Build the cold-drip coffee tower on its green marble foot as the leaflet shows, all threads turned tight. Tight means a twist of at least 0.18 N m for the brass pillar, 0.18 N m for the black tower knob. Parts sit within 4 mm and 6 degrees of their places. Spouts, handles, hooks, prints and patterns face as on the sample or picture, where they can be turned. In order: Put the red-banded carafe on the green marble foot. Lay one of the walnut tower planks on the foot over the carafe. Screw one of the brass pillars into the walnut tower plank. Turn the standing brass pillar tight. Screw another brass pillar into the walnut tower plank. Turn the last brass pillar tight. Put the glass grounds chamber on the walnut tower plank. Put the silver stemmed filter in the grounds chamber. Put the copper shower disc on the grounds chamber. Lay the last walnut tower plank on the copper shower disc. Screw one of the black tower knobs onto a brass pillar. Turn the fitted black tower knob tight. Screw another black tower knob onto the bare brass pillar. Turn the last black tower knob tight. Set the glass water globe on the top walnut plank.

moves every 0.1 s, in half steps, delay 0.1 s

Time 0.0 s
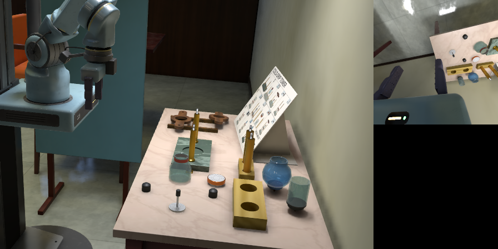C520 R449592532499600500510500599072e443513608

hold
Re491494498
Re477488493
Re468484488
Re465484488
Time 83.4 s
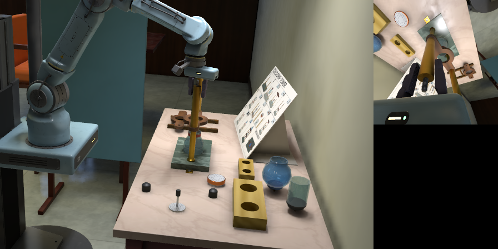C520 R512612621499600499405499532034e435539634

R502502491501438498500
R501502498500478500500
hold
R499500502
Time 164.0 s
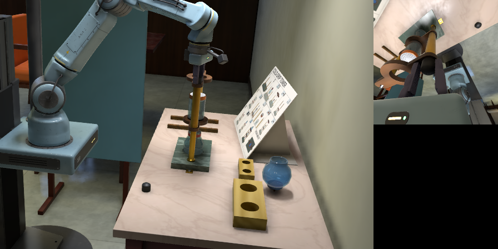C520 R514600617499600500458499409035e443543657

hold
R500498500
R500496497
R498492496
R498484496
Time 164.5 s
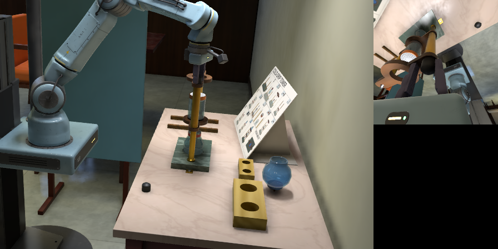C520 R514600616499600500458499409035e443543657

R498472499
R498462499
R491464498500498500500
R471474491500492500500
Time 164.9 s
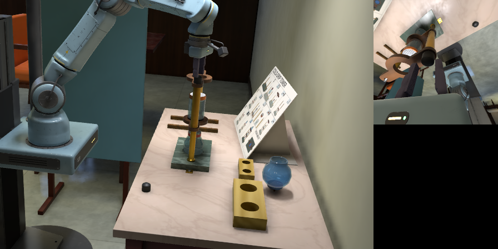C520 R513593616499600500458500409035e442542656

R449490479500482500512
R435512465500460500500
R436532457500438500500
R442546454500426500500
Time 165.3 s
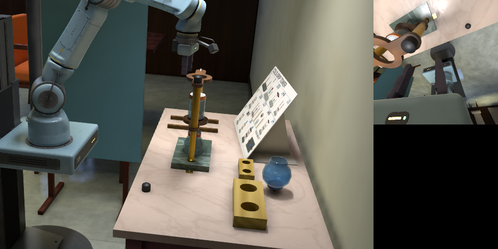C520 R500595609500600500486500401047e431536652

R452554455500422500500
R460562454500418500500
R467564453500416500500
R473568455500416500500
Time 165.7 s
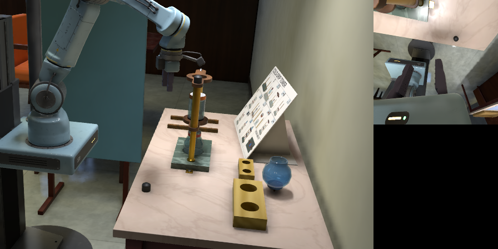C520 R491607600500600500545500411047e427534646

R477572456499418502500
R482570457500420500500
R486572458500418500500
R487574457500418500500
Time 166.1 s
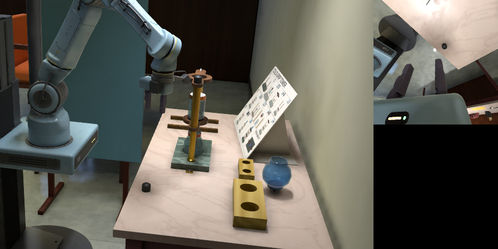C520 R487623590500600500588500453047e431537638

R492574461500418500500
R493576459498418499500
R495576461498418499500
R498578463500422500500
